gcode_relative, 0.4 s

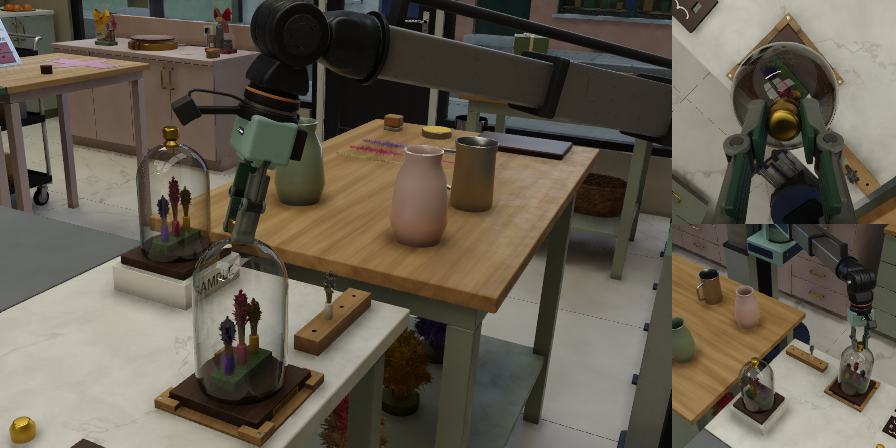R 818 -575 192, 20 -17 -97, -64 -77 0, 25. Base. Camera 1461 -123 490, -84 -42 -35, -46 89 3

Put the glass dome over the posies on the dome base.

G91 G1 X0.1 Y0.3 Z-9.1 A0.0 B0.0 C0.0 S14.9
